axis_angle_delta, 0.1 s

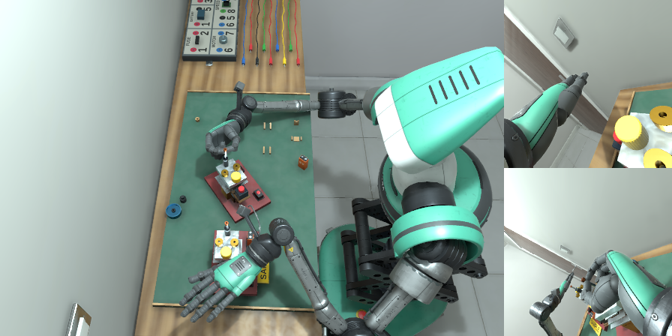R 581 -46 189, -28 95 17, 96 28 0, 0, tips 18 37 106, 20 52 108, 7 44 68, -10 41 60, -21 40 55. L 585 316 124, 36 31 -88, -67 -57 -47, 29, tips 55 -104 74, 26 -143 97, 4 -153 102, -18 -145 97, -40 -122 85. Base. Camera 485 662 1157, 2 -57 -82, -100 -3 0

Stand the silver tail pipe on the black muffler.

right position: 0.0 0.0 -0.3; rotation: 0.26 0.94 0.21 1.1; gripper: 0.0; thumb: 0.0 0.2 -0.1; index: 0.0 -0.3 -0.1; middle: 0.0 0.0 -0.1; ring: 0.0 0.0 0.0; little: 0.0 0.0 0.0
left position: 0.0 0.0 0.0; gripper: 2.9; thumb: 0.0 0.0 0.0; middle: 0.0 0.0 0.0
base: 0.0 0.0 0.0
